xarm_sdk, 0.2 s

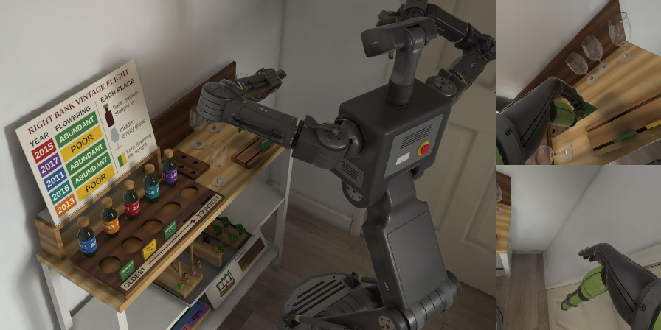R 365 -332 330, 0 0 -100, 96 -27 0, 96, tips 15 -12 123, 21 106 124, 4 106 125, -13 107 122, -28 104 102. L 499 158 140, -1 2 -100, -95 -30 0, 1, tips 15 -39 124, 23 -55 125, 7 -54 125, -10 -43 56, -22 -42 51. Base. Camera -748 1101 1256, 60 -47 -65, -59 -81 4
right.set_servo_cartesian([365.1, -331.8, 330.2, 180.0, -0.1, 74.4])
right.set_gripper_position(850)
right.move_thumb(15.0, -12.0, 123.1)
right.move_index(21.1, 105.7, 124.2)
right.move_middle(4.0, 106.3, 125.3)
right.move_ring(-12.5, 106.7, 121.6)
right.move_little(-28.1, 104.4, 102.2)
left.set_servo_cartesian([499.1, 158.3, 140.1, 179.9, 1.1, -72.5])
left.set_gripper_position(9)
left.move_thumb(15.4, -38.5, 124.2)
left.move_index(23.4, -54.9, 124.9)
left.move_middle(6.8, -54.3, 125.2)
left.move_ring(-9.8, -42.8, 55.9)
left.move_little(-22.1, -41.7, 51.2)
base.move(0.0, 0.0, 0.0)

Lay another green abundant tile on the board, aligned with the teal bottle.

right.set_servo_cartesian([364.8, -332.0, 330.7, 179.9, 0.0, 74.3])
left.set_servo_cartesian([485.8, 204.0, 166.1, 177.0, 1.6, -72.4])
left.set_gripper_position(0)
left.move_thumb(16.4, -53.6, 118.9)
left.move_index(22.0, -48.5, 122.5)
left.move_middle(5.6, -47.0, 121.5)
left.move_ring(-10.0, -42.2, 56.4)
left.move_little(-21.8, -41.8, 51.2)
base.move(-0.1, 0.1, 0.0)
